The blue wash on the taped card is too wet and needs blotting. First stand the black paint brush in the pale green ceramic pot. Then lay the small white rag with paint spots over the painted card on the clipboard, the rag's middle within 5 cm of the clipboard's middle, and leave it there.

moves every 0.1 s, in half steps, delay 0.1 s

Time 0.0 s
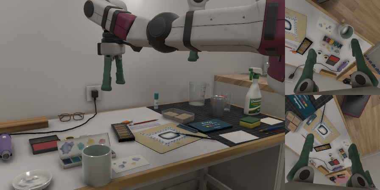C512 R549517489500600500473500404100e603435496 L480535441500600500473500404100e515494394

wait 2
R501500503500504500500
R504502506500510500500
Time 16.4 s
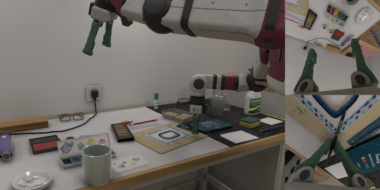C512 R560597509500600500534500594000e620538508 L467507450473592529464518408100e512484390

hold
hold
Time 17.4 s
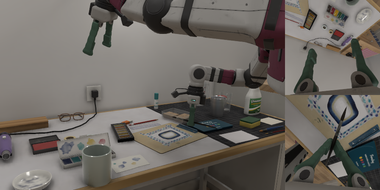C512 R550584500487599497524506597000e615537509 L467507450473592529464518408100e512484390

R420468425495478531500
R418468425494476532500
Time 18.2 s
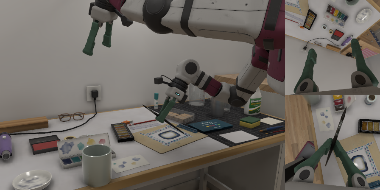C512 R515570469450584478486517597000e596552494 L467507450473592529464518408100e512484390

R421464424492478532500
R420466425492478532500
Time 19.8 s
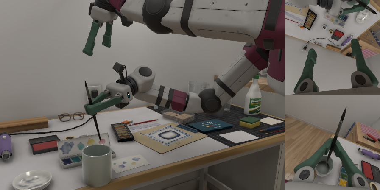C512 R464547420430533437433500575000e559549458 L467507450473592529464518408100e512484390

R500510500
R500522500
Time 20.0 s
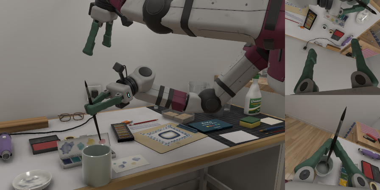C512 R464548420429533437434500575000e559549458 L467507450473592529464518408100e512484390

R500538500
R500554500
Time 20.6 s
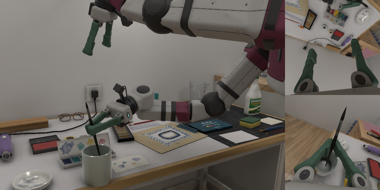C512 R464564420430532437433500574000e562551456 L467507450473592529464518408100e512484390

R500546500
R502536501
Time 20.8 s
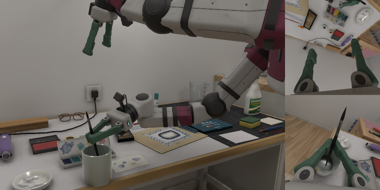C512 R464570419430532437433500574000e562551455 L467507450473592529464518408100e512484390

R502522501
R500510500
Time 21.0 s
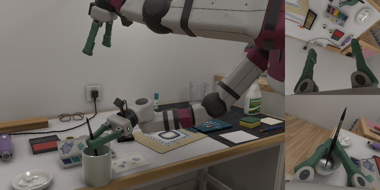C512 R464574420429532437433500574000e562551454 L467507450473592529464518408100e512484390

hold
hold
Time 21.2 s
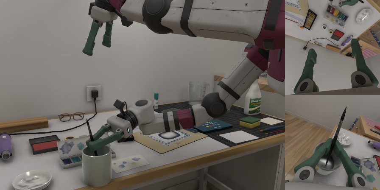C512 R464574420429532437433500575000e562551454 L467507450473592529464518408100e512484390

R500500500500500500517
hold
hold
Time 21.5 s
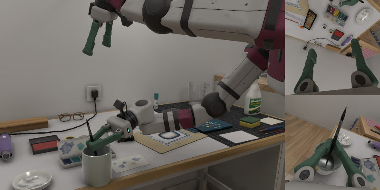C512 R464575420429532437433500575000e562551454 L467507450473592529464518408100e512484390

hold
hold
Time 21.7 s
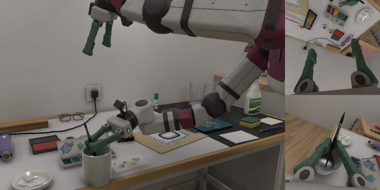C512 R464575420429532437433500575018e562551454 L467507450473592529464518408100e512484390

hold
R502498501
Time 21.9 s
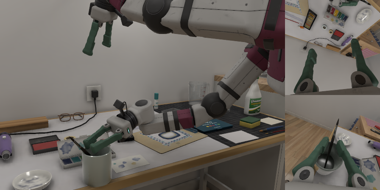C512 R464574420429532437433500575023e562551454 L467507450473592529464518408100e512484390

R505494504
R509490509
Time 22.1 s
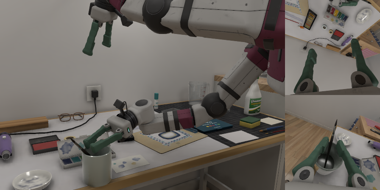C512 R465574420429532437433500575023e563551455 L467507450473592529464518408100e512484390

R518478517
R528470526
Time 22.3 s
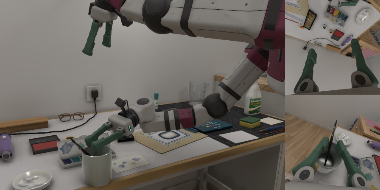C512 R466572422429533437434500575023e565553456 L467507450473592529464518408100e512484390

R534468531501500498500
R539474534504500495500
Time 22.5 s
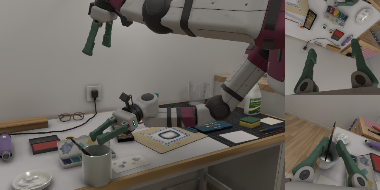C512 R469569424429533437434500575023e567554457 L467507450473592529464518408100e512484390

R545498541510504487500
R549526547515506478500
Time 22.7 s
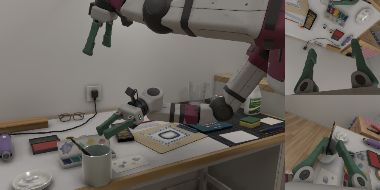C512 R475568430430539440435500576023e573557461 L467507450473592529464518408100e512484390

R553552551521508470500
R557568557527512462500
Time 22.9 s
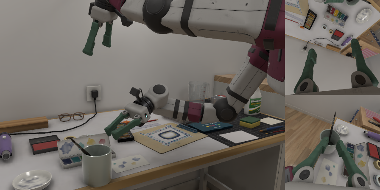C512 R480571434432547444437501577023e575557462 L467507450473592529464518408100e512484390

R557572562529514461500
R557572562529514461500
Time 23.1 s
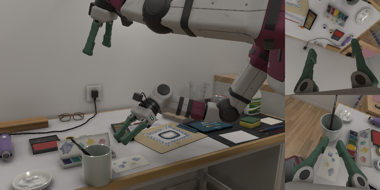C512 R488581442439565456442501582023e580559466 L467507450473592529464518408100e512484390

R556568559527512462500
R549558551525512465500
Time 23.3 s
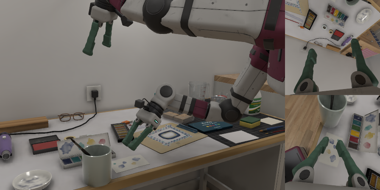C512 R493587447445575464446501584023e581559467 L467507450473592529464518408100e512484390

R534540536518508475500
R519522520509504485500
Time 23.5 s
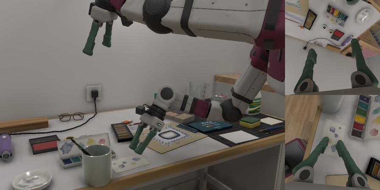C512 R497592452453584472450500586023e582559469 L467507450473592529464518408100e512484390

R509510509505502494500
hold
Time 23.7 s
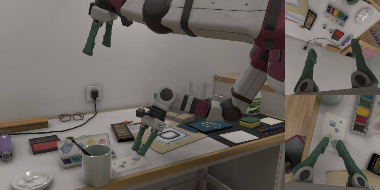C512 R499594454456586475451500587023e582559469 L467507450473592529464518408100e512484390

hold
R500500500
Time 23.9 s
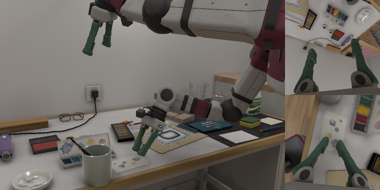C512 R499594454456586476451499587023e582559469 L467507450473592529464518408100e512484390

hold
R500506500
R500510500
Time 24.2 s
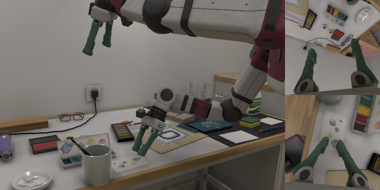C512 R499595454456586476451499587023e582559469 L467507450473592529464518408100e512484390

R502510501499500497500
R500510500
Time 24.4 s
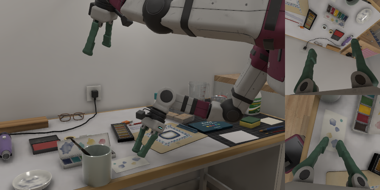C512 R499596454456587475451500587023e583559469 L467507450473592529464518408100e512484390

R500512500
R501512498
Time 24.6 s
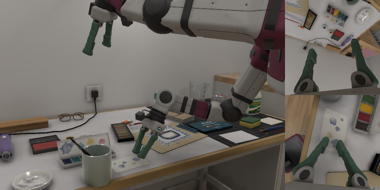C512 R499597454457587475451500587023e582559469 L467507450473592529464518408100e512484390

R501510498
R502510501
